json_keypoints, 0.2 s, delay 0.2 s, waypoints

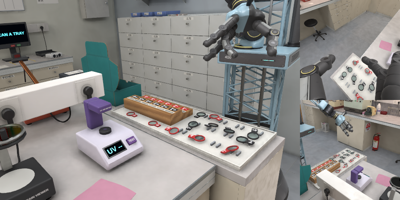R 707 232 305, 65 43 -63, 54 -84 -2, 80, tips 0 -57 176, 30 124 158, 0 46 178, -30 121 160. Camera 1427 468 430, -70 -62 -35, -65 76 -5
{"arm": {"points": [629.0, 180.6, 380.4, 679.7, 274.0, 305.5, 733.5, 189.9, 303.7], "thumb": [0.0, -56.9, 176.0], "index": [30.3, 124.2, 157.5], "middle": [0.0, 46.2, 177.8], "ring": [-30.3, 121.0, 160.3]}}

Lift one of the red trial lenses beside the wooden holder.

{"arm": {"points": [639.6, 173.2, 378.1, 671.7, 260.9, 288.0, 730.8, 181.8, 286.2], "thumb": [0.0, -51.9, 176.0], "index": [30.3, 125.9, 156.3], "middle": [0.0, 50.7, 177.7], "ring": [-30.3, 125.5, 155.9]}}
